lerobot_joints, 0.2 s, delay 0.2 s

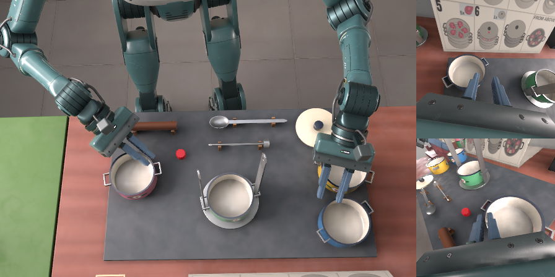R joints 13 37 -24 117 -128 55 -13, 476 -119 48, 55 61 -58, 74 -67 0, 10. L joints 39 35 -24 89 -131 65 -3, 638 259 98, 68 -29 -68, -39 -92 0, 28. Torso joints 402. Base. Camera 841 1 1004, -38 3 -93, 15 99 -3
{"right_j1.pos": 12.8, "right_j2.pos": 36.9, "right_j3.pos": -24.3, "right_j4.pos": 117.4, "right_j5.pos": -127.6, "right_j6.pos": 55.1, "right_j7.pos": -12.5, "right_grip.pos": 9, "left_j1.pos": 38.9, "left_j2.pos": 35.4, "left_j3.pos": -23.8, "left_j4.pos": 88.5, "left_j5.pos": -131.3, "left_j6.pos": 64.9, "left_j7.pos": -3.4, "left_grip.pos": 26, "t1.pos": 402.5, "forward.pos": 0.0, "left.pos": 0.0, "turn_left.pos": 0.0}

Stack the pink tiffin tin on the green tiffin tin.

{"right_j1.pos": 13.2, "right_j2.pos": 36.9, "right_j3.pos": -24.2, "right_j4.pos": 117.8, "right_j5.pos": -127.6, "right_j6.pos": 55.7, "right_j7.pos": -12.0, "right_grip.pos": 0, "left_j1.pos": 38.9, "left_j2.pos": 35.4, "left_j3.pos": -23.8, "left_j4.pos": 88.5, "left_j5.pos": -131.3, "left_j6.pos": 64.9, "left_j7.pos": -3.4, "left_grip.pos": 26, "t1.pos": 402.5, "forward.pos": -0.2, "left.pos": -0.2, "turn_left.pos": 0.0}
